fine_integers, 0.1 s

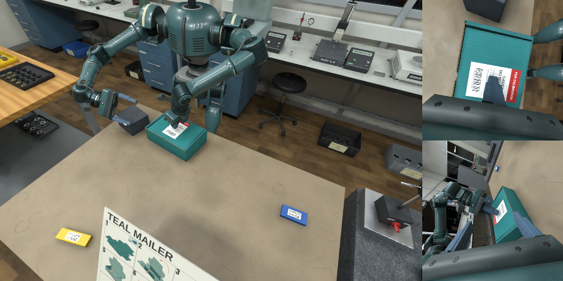R 540 -93 176, -8 96 -27, 55 -18 -82, 88. L 481 70 95, -12 -30 -95, -94 33 1, 0. Base. Camera 1072 400 719, -65 -17 -74, -29 96 3
53950,-9337,17636,-17636,-5853,-3277,8791,48108,7031,9528,16493,-23250,2599,0,0,0,0

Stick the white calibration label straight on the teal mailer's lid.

53933,-9303,17700,-17614,-5932,-3249,8791,50472,6226,10238,16501,-23256,2642,0,4,11,2
